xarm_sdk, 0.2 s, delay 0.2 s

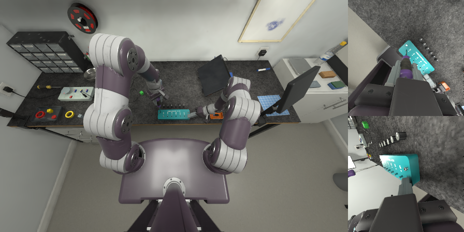R 395 -119 46, -1 81 -59, 2 -59 -81, 0. L 416 105 219, 0 0 -100, 61 -79 0, 30. Base. Head 0 64. Camera 2 0 856, 44 0 -90, 0 -100 0
right.set_servo_cartesian([394.6, -119.4, 46.4, -126.2, -0.4, 1.1])
right.set_gripper_position(0)
left.set_servo_cartesian([416.5, 104.8, 219.4, 179.8, -0.2, 37.6])
left.set_gripper_position(269)
base.move(0.0, 0.0, 0.0)
head.move(0.0, 64.1)

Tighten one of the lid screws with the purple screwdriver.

right.set_servo_cartesian([395.0, -118.6, 39.8, -127.2, -0.5, 1.0])
left.set_servo_cartesian([430.5, 120.1, 207.5, 179.9, -0.1, 37.6])
left.set_gripper_position(4)
base.move(-0.1, -0.1, 0.0)
